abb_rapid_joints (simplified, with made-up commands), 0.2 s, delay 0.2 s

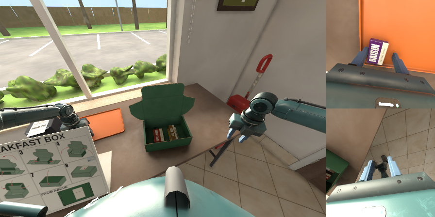R joints 80 64 -91 109 83 -82 65, 423 -302 132, 0 1 -100, -33 -94 -1, 40. L joints 85 67 -120 75 98 -57 30, 439 499 19, 0 -1 -100, 41 -91 0, 68. Torso joints 415. Base. Head 5 42. Camera 113 7 570, 74 6 -67, 8 -100 0
T_ROB_R: MoveAbsJ [80.1,64.4,-91.0,109.0,82.9,-81.7,64.5], v10, fine, tool0;
T_ROB_R: g_MoveTo 40.2;
T_ROB_L: MoveAbsJ [85.3,66.9,-119.5,74.9,98.2,-57.1,30.3], v10, fine, tool0;
T_ROB_L: g_MoveTo 68.0;
Set_torso [415.3];
Set_base [0.0,0.0,0.0];
Set_head [4.9,42.0];

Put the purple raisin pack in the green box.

T_ROB_L: MoveAbsJ [85.2,67.0,-119.5,74.8,98.3,-57.1,30.1], v10, fine, tool0;
T_ROB_L: g_MoveTo 36.0;
Set_base [0.1,-0.1,0.0];
